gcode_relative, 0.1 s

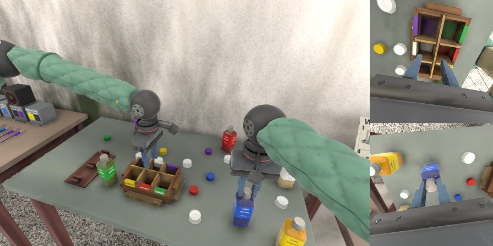R 521 -515 142, 0 0 -100, -15 99 0, 24. L 590 -198 111, 0 0 -100, -100 7 0, 42. Camera 135 -451 556, 83 24 -50, 29 -96 2

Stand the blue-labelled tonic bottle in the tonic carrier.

T1 G91 G1 X2.6 Y14.7 Z9.3 A0.0 B0.0 C0.0 S15.6
T2 G91 G1 X16.3 Y11.0 Z3.0 A0.0 B0.0 C-5.3 S42.4
